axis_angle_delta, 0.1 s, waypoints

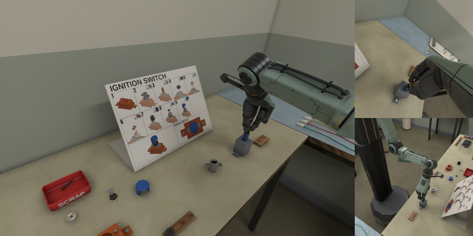R 587 -150 125, 1 6 -100, -2 -100 -6, 8, tips 17 43 148, 31 69 149, 8 72 150, -13 52 68. Base. Camera 320 458 508, 63 -58 -52, -65 -76 7

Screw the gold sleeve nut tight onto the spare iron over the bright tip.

position: -0.2 0.0 0.0; rotation: -0.01 0.04 -1.00 11.5; gripper: 0.0; thumb: 0.6 1.8 -0.6; index: -0.2 -0.7 -0.2; middle: 0.0 -1.0 -0.5; ring: 0.0 0.0 0.0
base: 0.0 0.0 0.0
